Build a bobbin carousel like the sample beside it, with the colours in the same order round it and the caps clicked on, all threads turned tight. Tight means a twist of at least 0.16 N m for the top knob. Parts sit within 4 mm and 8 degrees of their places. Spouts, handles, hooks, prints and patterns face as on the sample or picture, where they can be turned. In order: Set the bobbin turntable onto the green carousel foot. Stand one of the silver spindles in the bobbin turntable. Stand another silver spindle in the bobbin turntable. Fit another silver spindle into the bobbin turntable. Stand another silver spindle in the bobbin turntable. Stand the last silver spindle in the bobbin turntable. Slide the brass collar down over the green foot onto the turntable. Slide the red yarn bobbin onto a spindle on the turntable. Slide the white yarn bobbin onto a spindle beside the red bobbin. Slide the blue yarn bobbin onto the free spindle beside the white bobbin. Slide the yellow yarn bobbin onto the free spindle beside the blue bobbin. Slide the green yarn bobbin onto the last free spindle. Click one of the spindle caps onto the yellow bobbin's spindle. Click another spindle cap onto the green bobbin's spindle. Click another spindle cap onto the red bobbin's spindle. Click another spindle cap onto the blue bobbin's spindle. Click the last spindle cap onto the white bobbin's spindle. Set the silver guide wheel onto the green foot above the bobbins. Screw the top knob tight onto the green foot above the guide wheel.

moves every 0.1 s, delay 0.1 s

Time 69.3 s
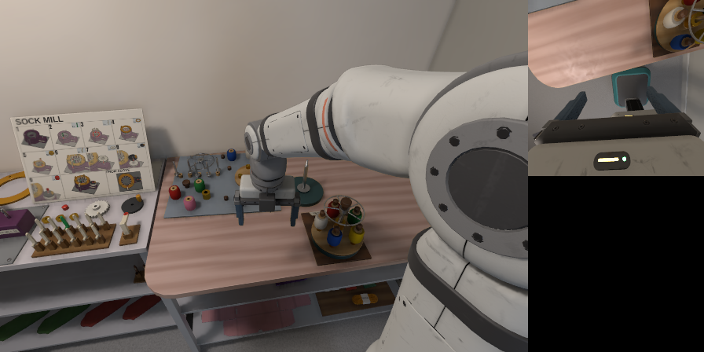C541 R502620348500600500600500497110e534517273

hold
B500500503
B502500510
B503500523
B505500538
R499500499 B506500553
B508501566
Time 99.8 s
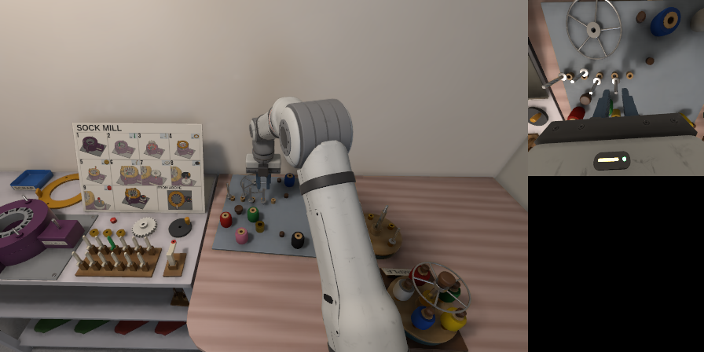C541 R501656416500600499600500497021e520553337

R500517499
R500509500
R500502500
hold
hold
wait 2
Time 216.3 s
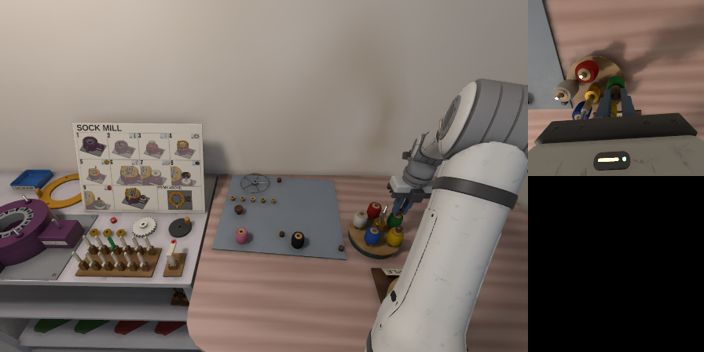C541 R605652383500600500600500497016e569538317

R499514499
R499514500
R499513500
R499508500
R499503500
R499499500
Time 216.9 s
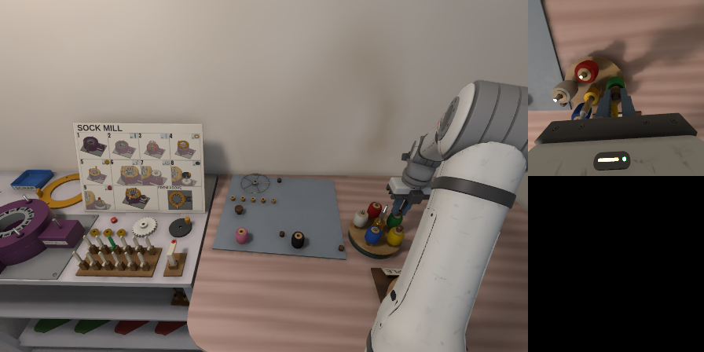C541 R606652384500600500600500497016e569539318

R499496500
R500496500
hold
hold
R500502500
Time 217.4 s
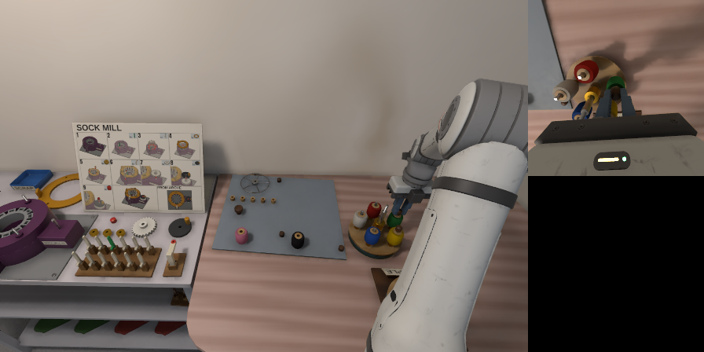C541 R605651383500600500600500497016e569539317

R500506500
R500506500
hold
R500502500
R500500500
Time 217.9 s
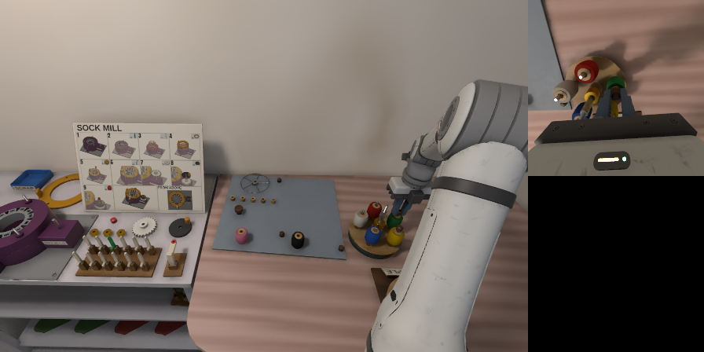C541 R605652383500600500600500497016e569539318

hold
hold
hold
R500500500500500500513
hold
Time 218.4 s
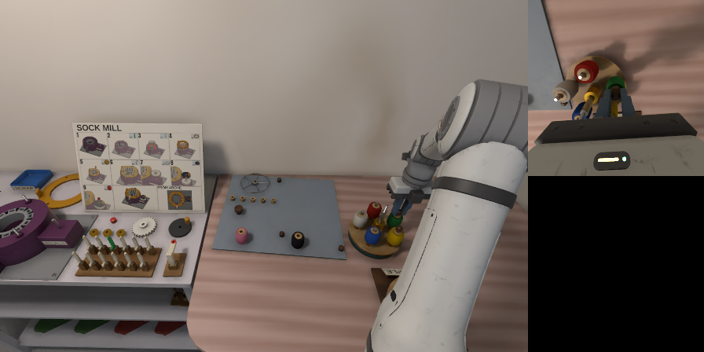C541 R605652383500600500600500497016e569539318

hold
hold
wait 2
R500493499
R499485500
R493474505
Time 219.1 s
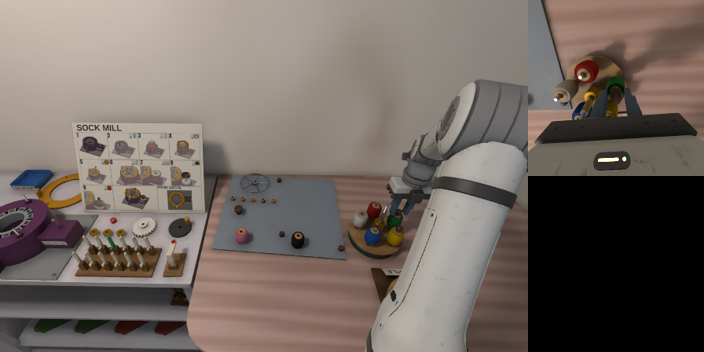C541 R605651383500600500600500497029e569539317

R485469511501500500500
R473477520
R462491527502500500500
R457504532502500500500
R456510531503500500500
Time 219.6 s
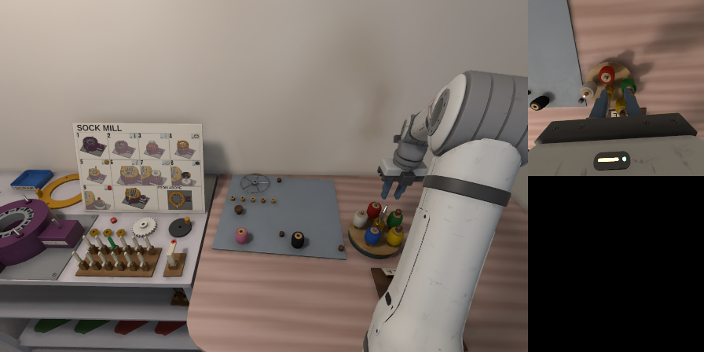C541 R595640391500600502600500497029e562536316

R457514530503500500500
R457515530503500501500
R458516531503500501500
R458516531503500500500
R458516530503500500500
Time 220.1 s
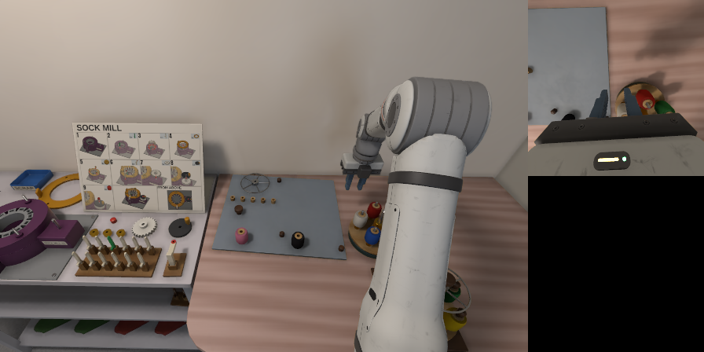C541 R573647407500600506600500497029e554541326

R457516531503500500500
R458515531503500500500
R458516530503500500500
R458515530504500500500
R458516530
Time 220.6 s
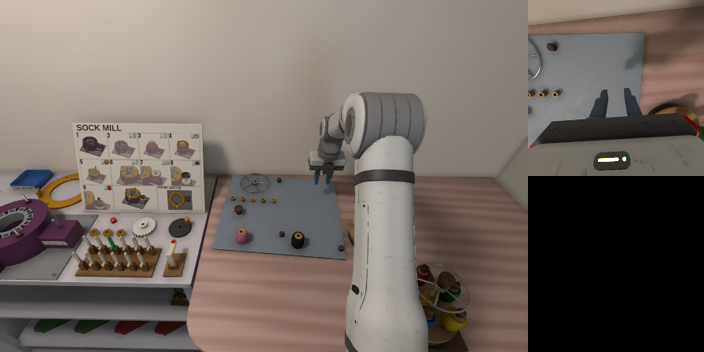C541 R551655423501599511600500497029e544550337

R458516531503500501500
R458516531503500501500
R459515530503500500500
R460514528503500500500
R467512523
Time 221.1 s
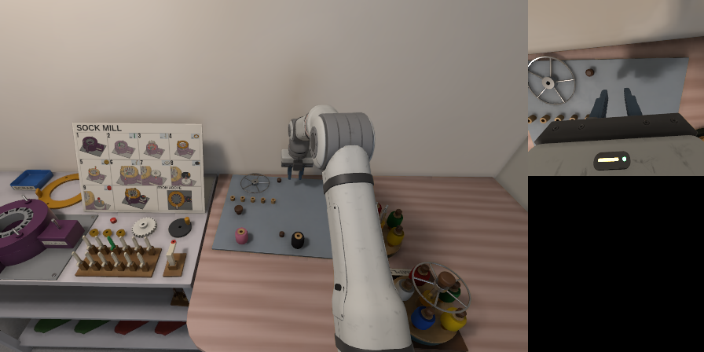C541 R529663439501599515600500497029e533564347

R476509517502500500500
R485505510
R492502506
hold
R499500501
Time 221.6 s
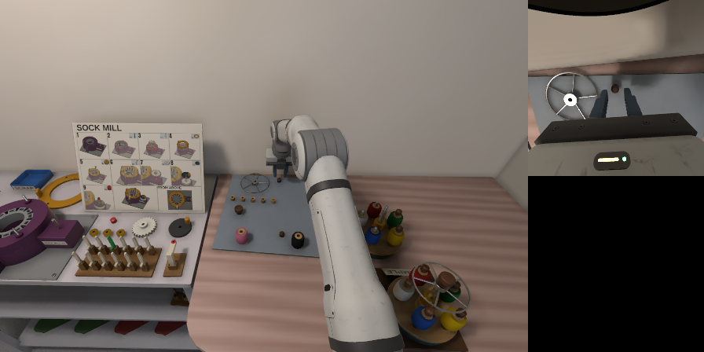C541 R517668447501598518600500497029e527574352

hold
hold
hold
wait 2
R500503500
R500508500
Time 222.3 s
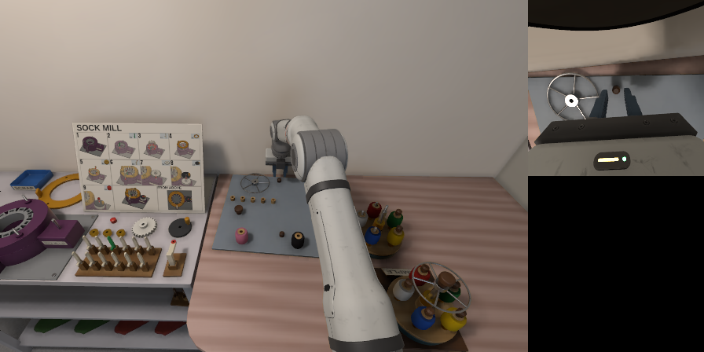C541 R517668448501598518600500497029e527575352

R500514500
R501517500
R501514499
R500509500
hold
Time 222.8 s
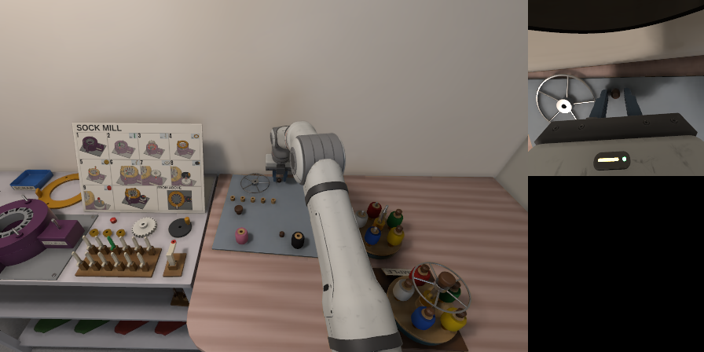C541 R517674448501598518600500497029e527578354

hold
hold
hold
R500500499
R500500499500500500480
hold
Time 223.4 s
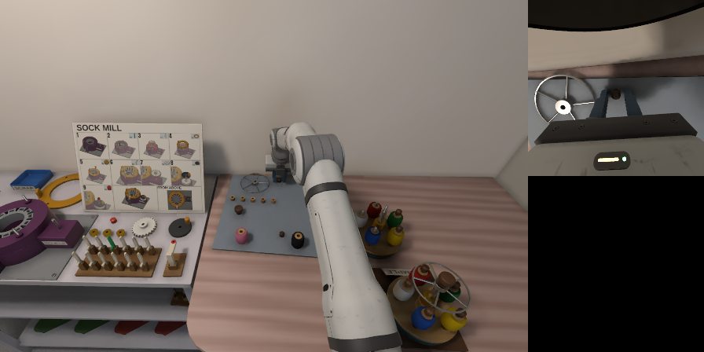C541 R517675448501598518600500497029e527578354

hold
hold
hold
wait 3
R501493500
R503485498
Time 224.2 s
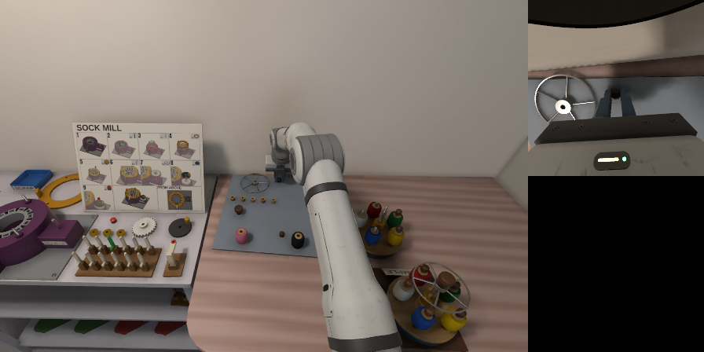C541 R517675448501598518600500497016e527578354

R512475492
R522470484
R533471477
R540476472
R542481470
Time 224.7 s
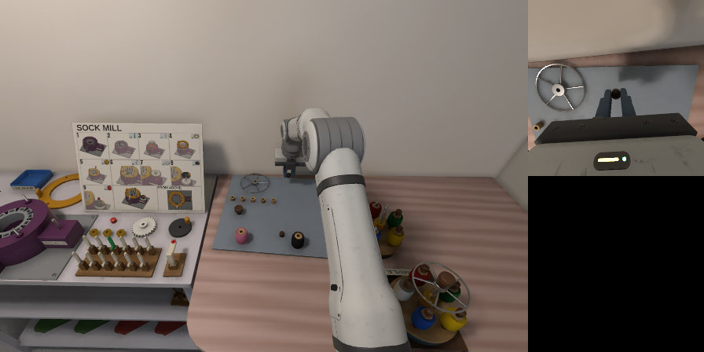C541 R527663440501598518600500497016e532566348

R543484469
R544487469
R545488469
R544488468
R544488468
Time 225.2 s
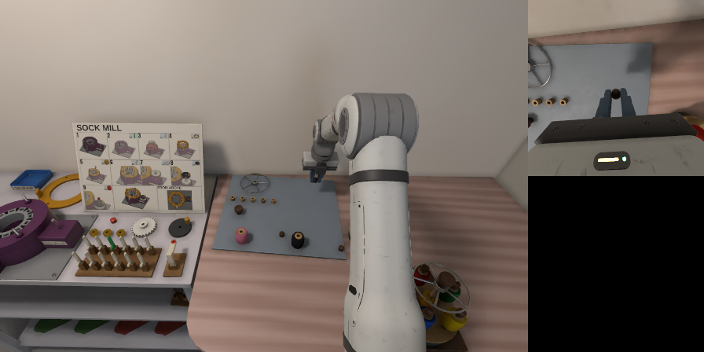C541 R550655424501598518600500497016e543550336

R544488469
R544488469
R544488469
R544488469
R543488470
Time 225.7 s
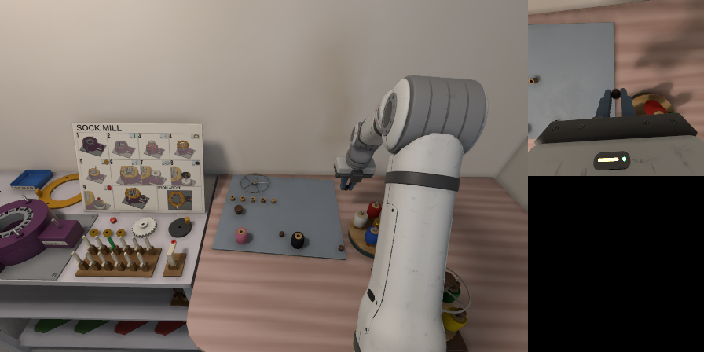C541 R573649408501598518600500497016e553540325

R541489471
R534490475
R526493481
R516496489
R508498495
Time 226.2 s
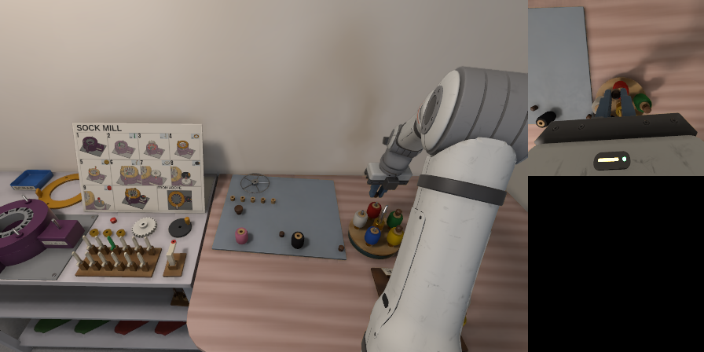C541 R591644395501598518600500497016e560534315

R503499498
R501499499
hold
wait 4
R500505498
R499511496
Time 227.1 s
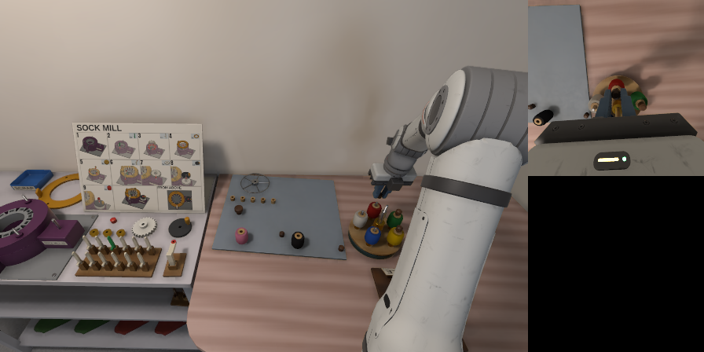C541 R592644394501598518600500497016e561534314

R499513496
R500512498
R500513499
R500514500
R500513501
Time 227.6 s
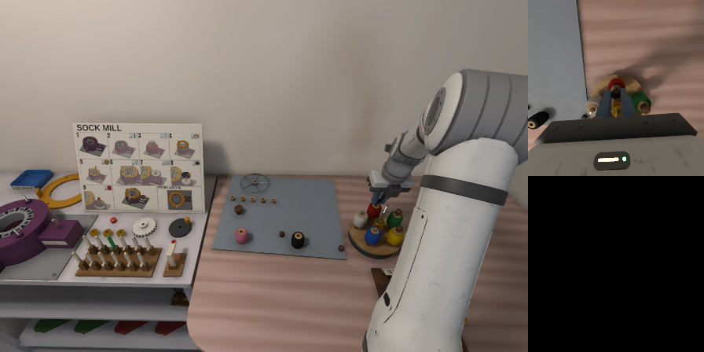C541 R592650393501598518600500497016e562535316

R499513500
R499514500
R499512499
R499508498
R500503498
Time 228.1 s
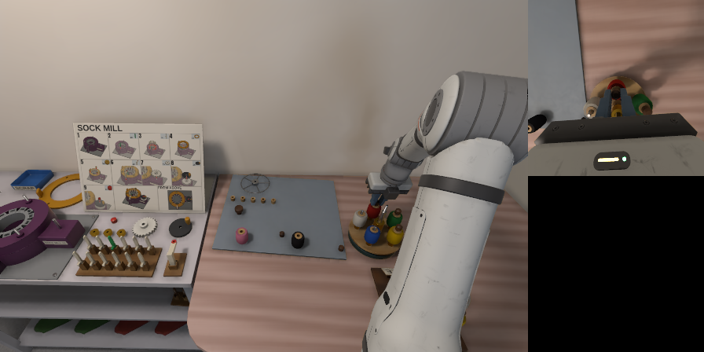C541 R592652394501598519600499496016e563536318

R500499498
R500496499
R500496499
hold
hold
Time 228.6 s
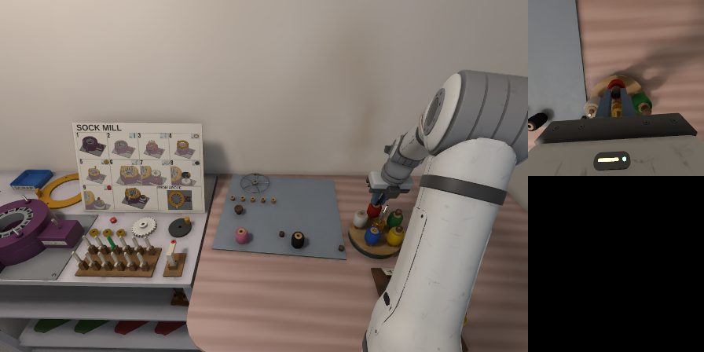C541 R592650393501598518600500497016e562535316

hold
R500503499
R499507499
hold
hold
R500501499
